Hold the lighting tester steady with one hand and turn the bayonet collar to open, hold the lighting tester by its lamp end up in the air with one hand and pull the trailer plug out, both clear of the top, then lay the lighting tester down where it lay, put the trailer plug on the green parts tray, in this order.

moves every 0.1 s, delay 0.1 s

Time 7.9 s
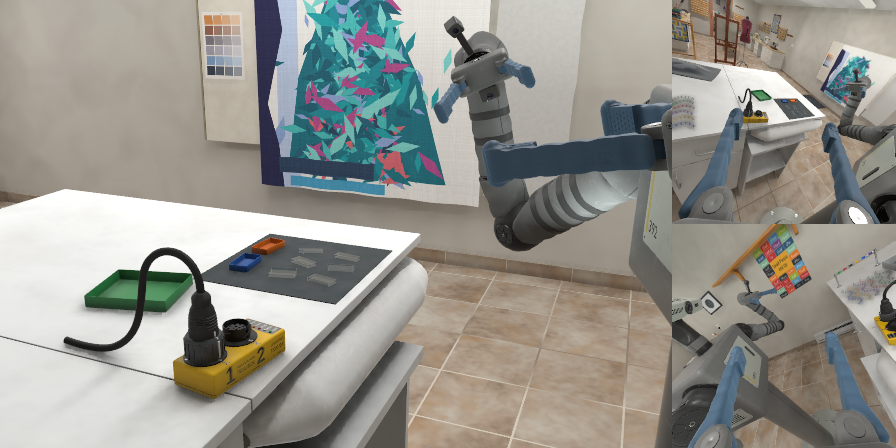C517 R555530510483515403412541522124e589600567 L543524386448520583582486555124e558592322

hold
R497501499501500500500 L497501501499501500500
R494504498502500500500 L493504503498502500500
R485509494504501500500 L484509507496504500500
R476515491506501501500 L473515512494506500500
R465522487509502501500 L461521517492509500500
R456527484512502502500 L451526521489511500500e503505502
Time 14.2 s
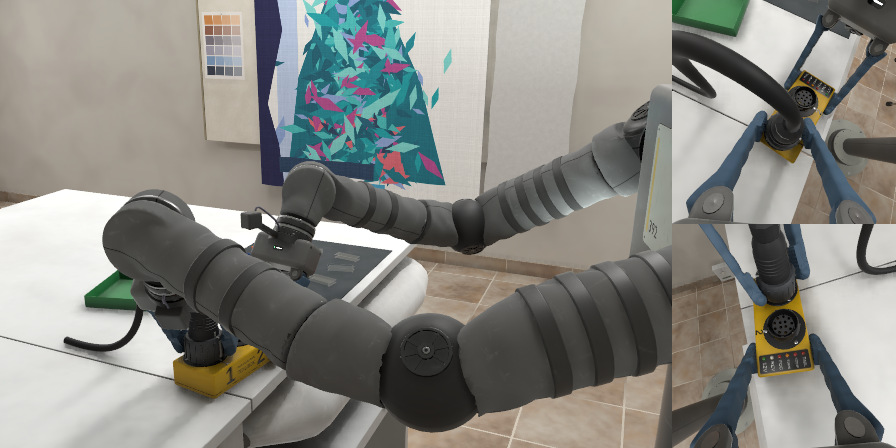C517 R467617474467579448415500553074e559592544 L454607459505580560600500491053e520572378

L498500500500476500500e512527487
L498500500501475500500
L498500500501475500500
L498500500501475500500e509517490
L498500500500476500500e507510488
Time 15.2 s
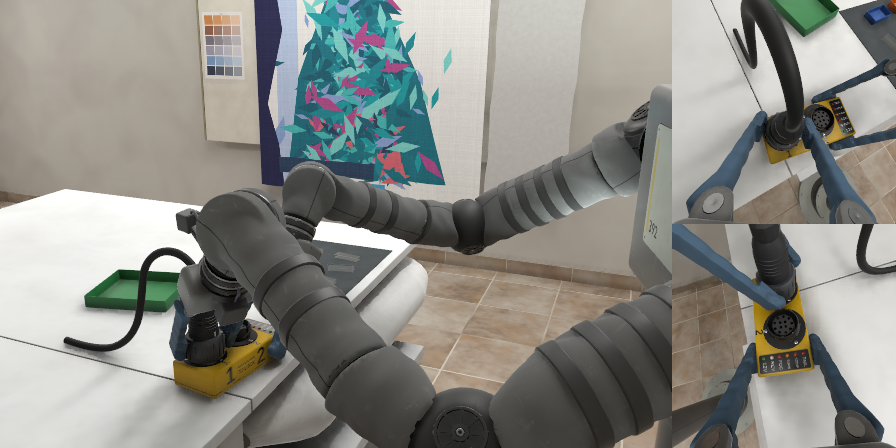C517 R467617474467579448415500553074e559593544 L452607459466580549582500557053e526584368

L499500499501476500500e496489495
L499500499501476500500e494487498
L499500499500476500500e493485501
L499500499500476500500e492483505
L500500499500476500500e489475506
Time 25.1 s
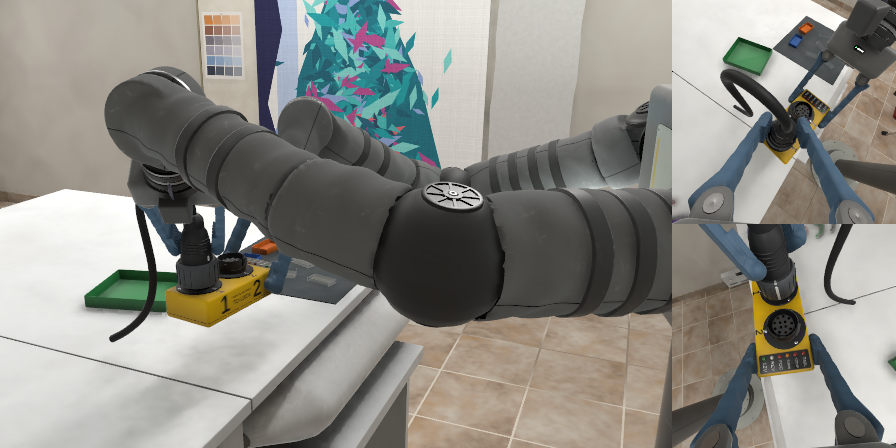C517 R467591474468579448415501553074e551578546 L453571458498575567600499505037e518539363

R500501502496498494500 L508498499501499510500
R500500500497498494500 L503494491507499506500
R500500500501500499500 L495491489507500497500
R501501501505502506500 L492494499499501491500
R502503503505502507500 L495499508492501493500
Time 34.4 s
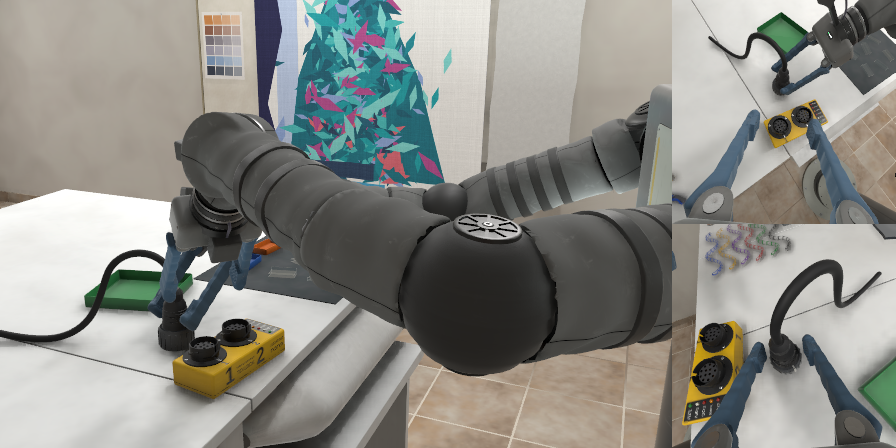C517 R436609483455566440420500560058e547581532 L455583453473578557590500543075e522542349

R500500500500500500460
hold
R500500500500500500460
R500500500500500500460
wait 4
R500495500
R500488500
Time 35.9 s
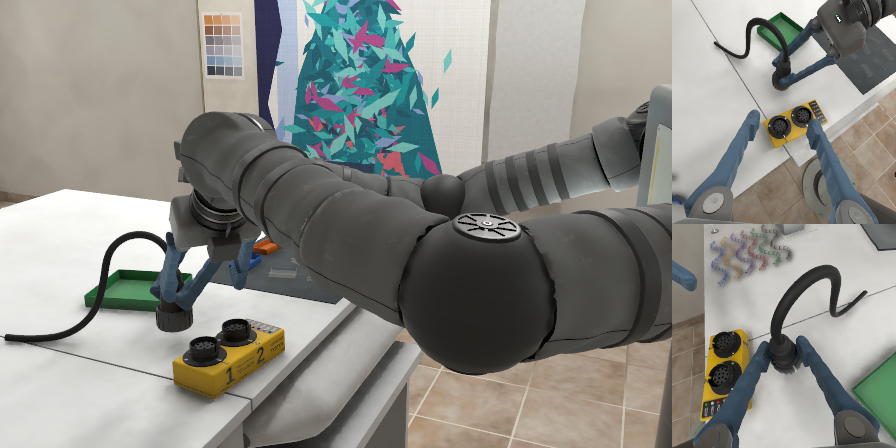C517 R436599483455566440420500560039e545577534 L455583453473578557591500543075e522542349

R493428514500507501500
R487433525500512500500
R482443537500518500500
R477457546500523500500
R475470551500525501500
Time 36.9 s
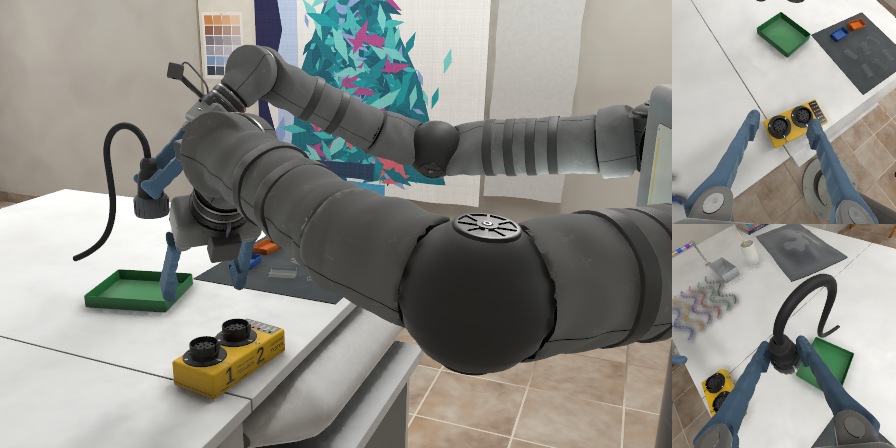C517 R422565511433566467457501590039e542555540 L455583453473578557590500543075e522542349

R476531551501525501500e501498503
R481545542501521501500e501509500
R486554532500515501500e502516500
R492557519500509501500e503522500
R496554510500505501500
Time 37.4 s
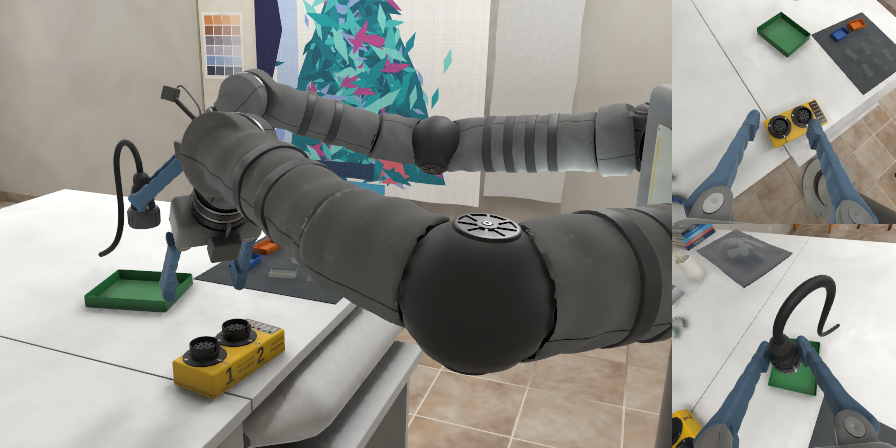C517 R413577529425566490487500599039e542555541 L455583453473578557590500543075e522542349

R499546504
R500537501
R500526500
R500517499
R500509500
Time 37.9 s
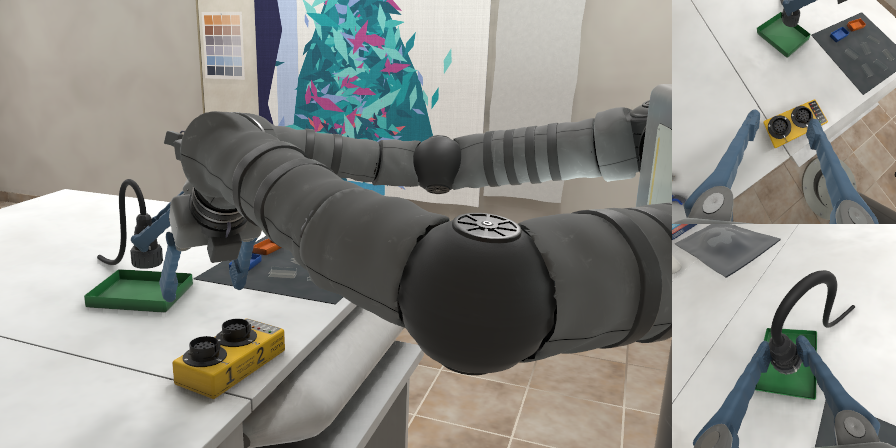C517 R412595532424565493491500600039e544563541 L455583453473578557590500543075e522542349

R500504500501500499500
hold
hold
hold
hold
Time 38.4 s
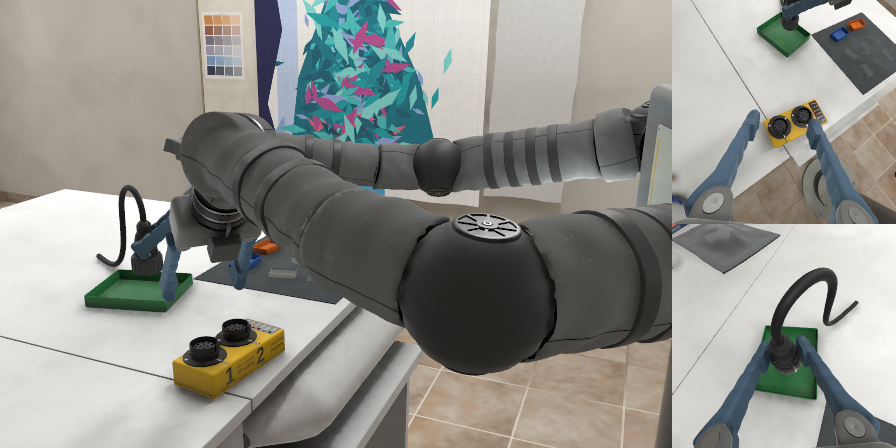C517 R412597532425566493491500600039e544564540 L455583453473578557590500543075e522542349

R500511500
R500520500
R501529500
R500528500
R500522500
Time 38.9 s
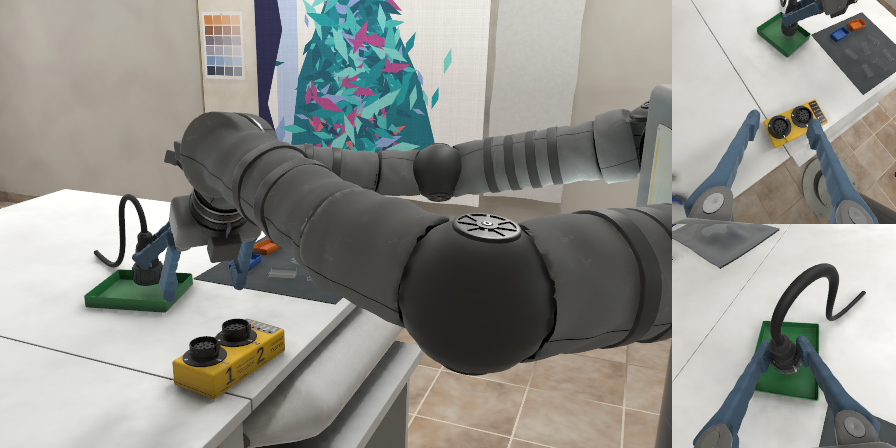C517 R412604532425566494491500600039e544566540 L455583453473578557590500543075e522542349

R500516500499500500540
R500509500499500500540
R500504500500500500540
R500502500500500500539
hold
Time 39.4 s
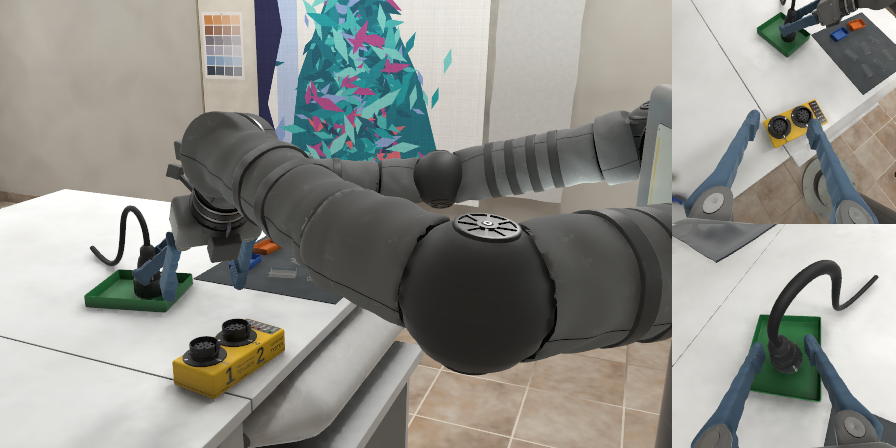C517 R412609532425566493491500600076e544569538 L455583453473578557590500543075e522542349

hold
hold
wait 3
R507493501
R515484501
R527473503
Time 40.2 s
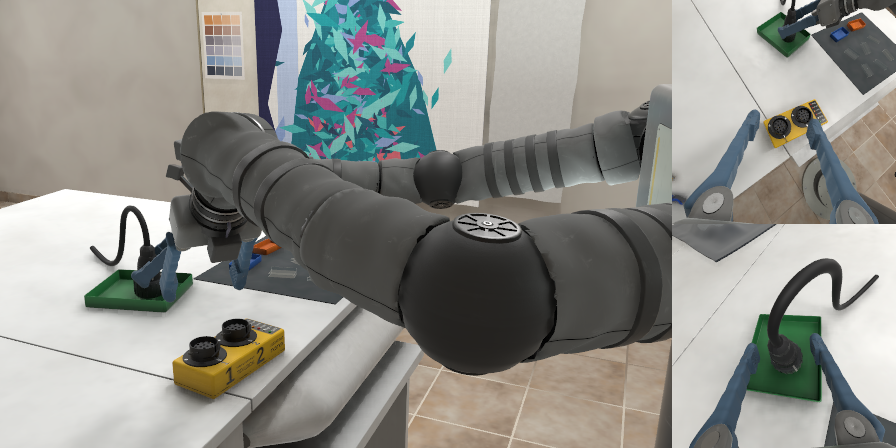C517 R412609532425566493491500600080e545569539 L455583453473578557590500543075e522542349

R536465503
R541460503
R542458503
R536465503
R528473502
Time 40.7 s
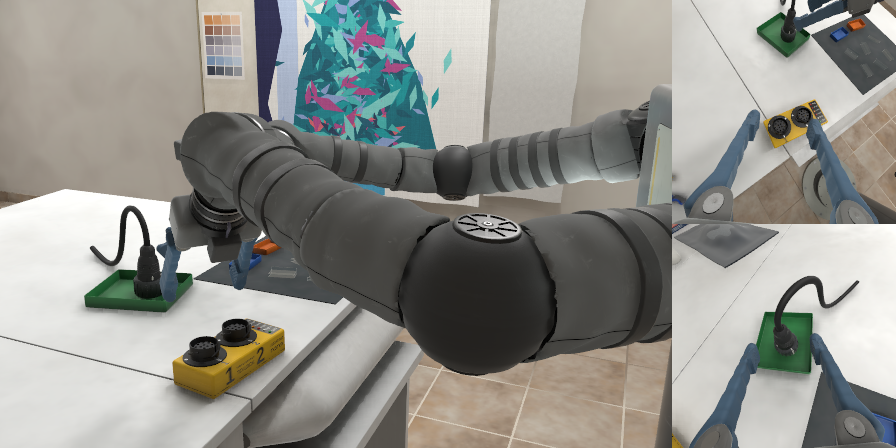C517 R425595533424565494492500600080e554569556 L455583453473578557591500543075e522542349

R517484501
hold
hold
hold
hold
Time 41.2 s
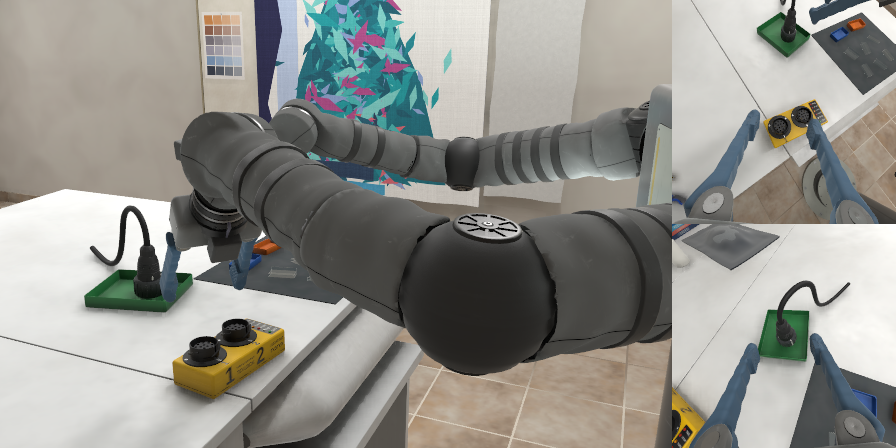C517 R433588534425566493491500600080e559567562 L455583453473578557590500543075e522542349

hold
hold
hold
hold
hold
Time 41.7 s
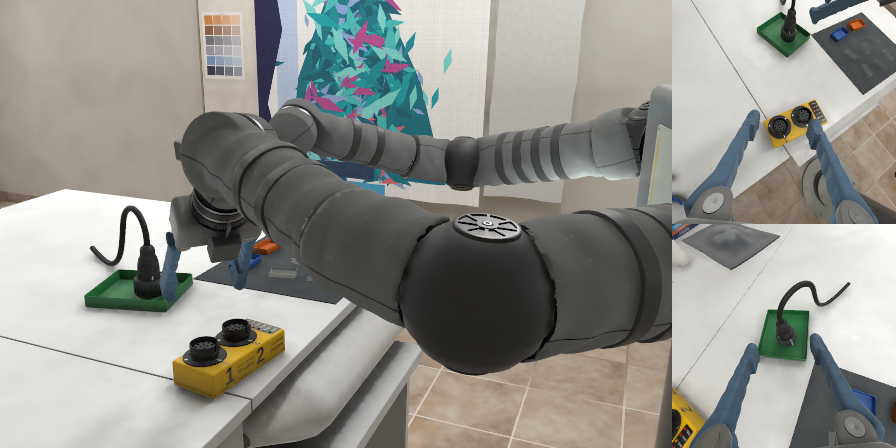C517 R433588534425566493491500600080e559567562 L455583453473578557590500543075e522542349

hold
hold
hold
hold
hold
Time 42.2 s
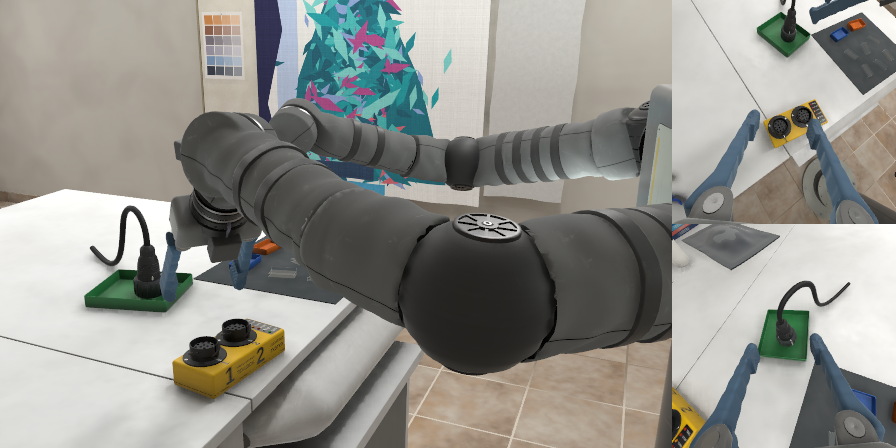C517 R432588534425566493491500600080e559567562 L455583453473578557590500543075e522542349

done
